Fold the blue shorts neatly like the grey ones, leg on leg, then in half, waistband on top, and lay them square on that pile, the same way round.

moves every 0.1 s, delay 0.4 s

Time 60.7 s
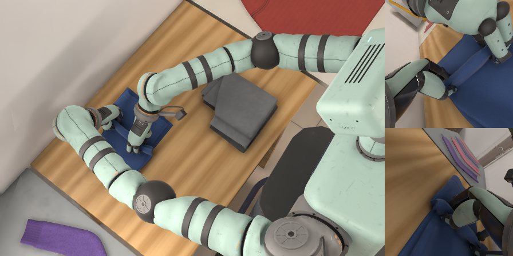C568 R468790355500600500439500421003t513533603i517548605m502549605e549739399 L449789370500600501439500421003t513467603i518452604m503451604e483734303

R502503500 L502502499t506463476m500514493
hold
hold
hold
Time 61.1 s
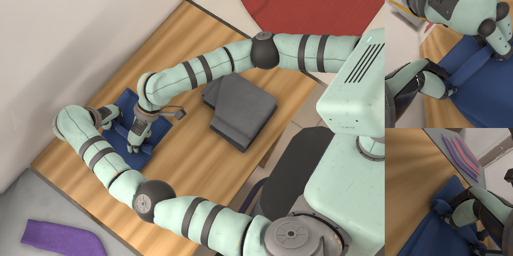C568 R468790355500600500439499421003t513533603i518548605m507549605e549739399 L449789371500600501439500421002t513467603i518453605m504452605e483734303

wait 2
R502501501 L502501499
R502500501 L502499499
R501497500 L502497499
R501494500 L502494499
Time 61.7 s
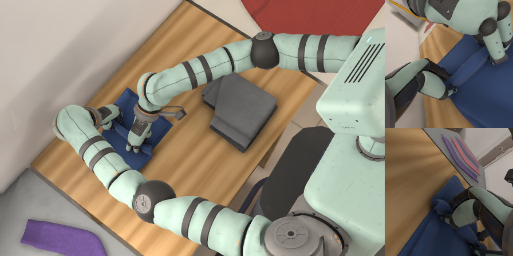C568 R468790355500600500439500421002t513533603i517547605m500548604e549739399 L449789371500600500439500421002t513467603i518453605m504452605e483734303

R502492500i499474485 L502491499
R503490500 L503489499
R502488500 L503488499
R502487500 L502487499
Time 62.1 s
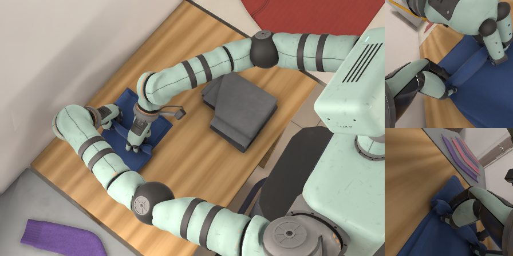C568 R468789355500600500439500421002t513533603i517547605m500548604e549739399 L449789371500600500439500421002t513467603i518453605m504451605e482734302

R502487500 L502487499
R501486500 L503486500
R501486500 L502486500
R502487500 L502486499
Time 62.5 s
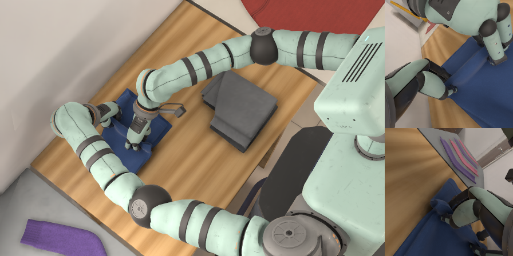C568 R468785355500600500439500421002t513533603i517547605m500548604e549738401 L449785370500600500439500421002t513467603i518453605m504451605e481733300

R502487500 L502487499
R501487500 L502488499
R501489500 L502489500
R502491500 L502490500
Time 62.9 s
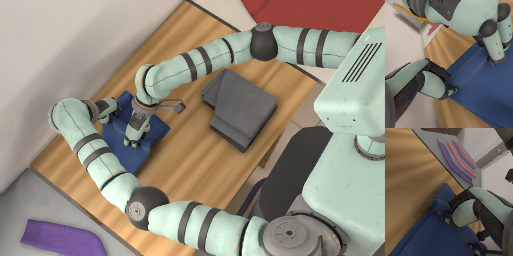C568 R468780355500600500439500421002t513533603i517547605m500548604e548735402 L449779371500600500439500421002t513467603i518453605m504451605e480732299

R502492500 L502492500
R502493500 L502493500
hold
hold
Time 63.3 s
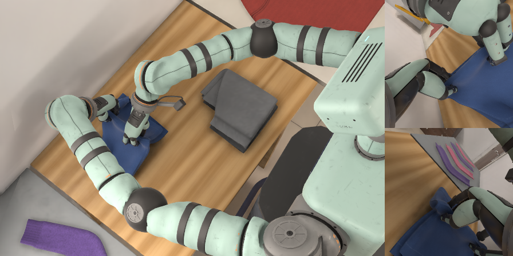C568 R468775355500600500439500421002t513533603i517547605m500548604e548733403 L449775370500600500439500421002t513467603i518453605m504451605e479730298

hold
hold
R501497500 L502498499
R501496499 L502497499
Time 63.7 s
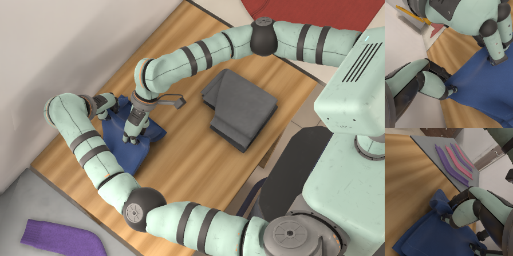C568 R468773355500600500439500421002t513533603i517547605m500548604e548732404 L449773371500600500439500421002t513467603i518453605m504451605e479729298

R502495499 L502495500
R502494500 L502494500
R502492501 L502493499
R502491500 L502491499
R502490500 L502490500
R502489500 L502489500
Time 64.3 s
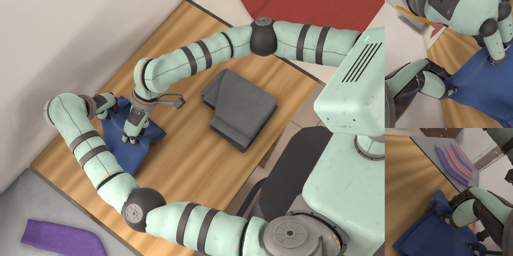C568 R468772355500600500439500421002t513533603i517547605m500548604e547731403 L449772371500600500439500421002t513467603i518453605m504451605e479729298

R502488500 L503488500
R502488500 L503487500
R502487500 L502487499
R502487500 L502487499
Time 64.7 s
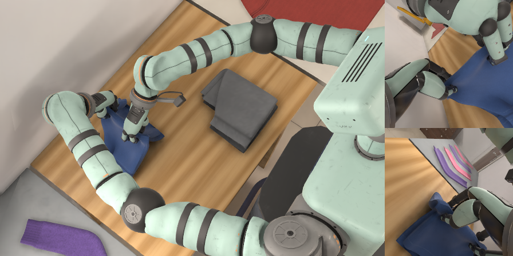C568 R468769355500600500439500421002t513533603i517547605m500548604e547730404 L449769370500600500439500421002t513467603i518453605m504451605e478728297

R503487500 L503487500
R503486500 L503487500
R503486500 L504487499
R504487500 L504486499
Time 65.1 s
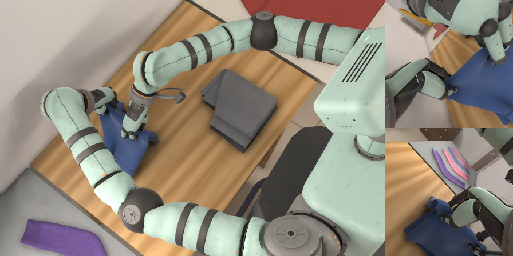C568 R468764355500600500439500421002t513533603i517547605m500548604e547727405 L449764370500600500439500421002t513467603i518453605m504451605e477726297

R505487500 L504487499
R505487500 L505488500500499500500
R506488500500499500500 L506488500
R507489499 L507488499
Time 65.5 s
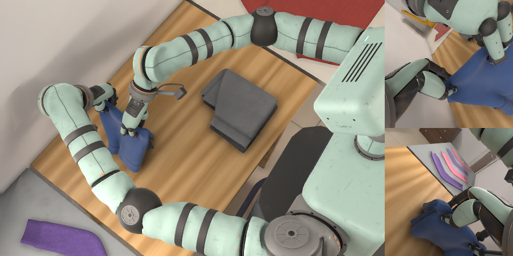C568 R469759355500600500439500421002t513533603i517547605m500547604e546724406 L450759370500600500439500421002t513467603i518453605m504451605e476723296

R508489499 L509489499
R509490500 L509490499
R510491500 L510491499
R511492500 L511492500
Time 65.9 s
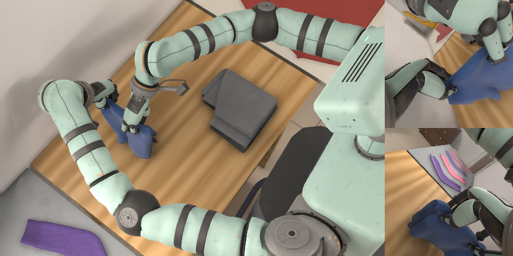C568 R470754355500600500439500421002t513533603i517547605m500547604e547722408 L451754370500600500440500420002t513467603i518453605m504451605e476722295

R512492499 L512492500
R513493499 L513492499
R515493500 L515494499e499498494
R516494499 L516495499
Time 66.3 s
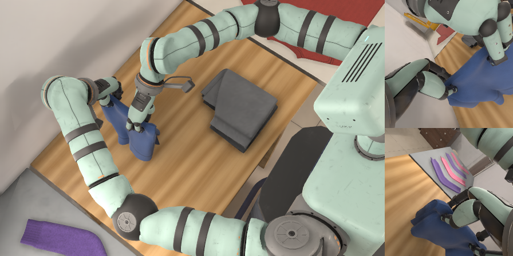C568 R473751355500600500439500420002t513533603i517547605m500547604e548721410 L454751370500600500439500420002t513467603i518453605m504451605e475721292

R517495499 L517495499
R518496499 L519495499
R519496500 L519496499
R521496500 L520497499
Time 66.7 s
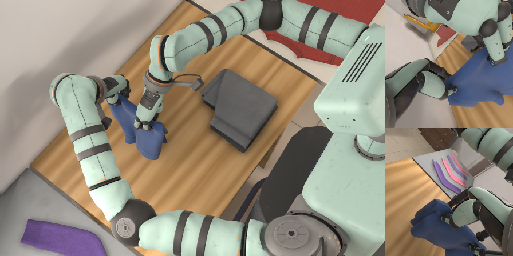C568 R479748354500600500439500420002t513533603i517547605m500547604e550720414 L460748370500600500440500420002t513467603i518453605m504451605e474721289

R521497499 L521497500
R522497499 L522497500
R523498500500499499500 L522498499
R523499500 L522498499
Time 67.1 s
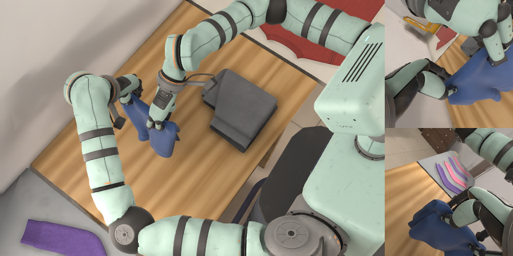C568 R486747354500600500439500421002t513533603i517547605m500547604e553720419 L467747369500600500440500420002t513467603i518453605m504451605e474721286

R523499500 L523498500
R523498500 L523499500
R523498500 L523499500
R522499500 L523499500
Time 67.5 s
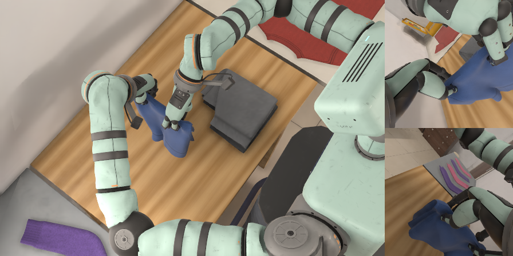C568 R496746354500600500440500420002t513533603i517547605m500547604e558719424 L476746369499600500440500420002t513467603i518453605m504451605e474722284

R522500500 L522499500500499500500
R522499500 L522499501
R521499500 L521499501
R520499501 L520499501
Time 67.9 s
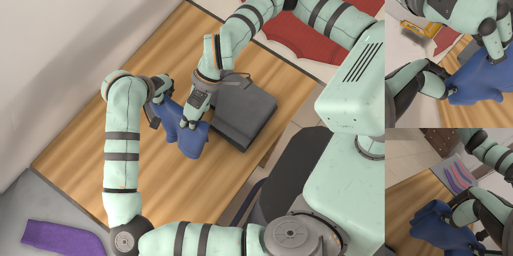C568 R505746354500600500440500420002t513533603i517547605m500547604e563719428 L486746369500600500440500420002t513467603i518453605m504451605e474723283

R519499501 L519499500
R518499500 L518499501
R516499501 L516499501
R515499501 L515499501
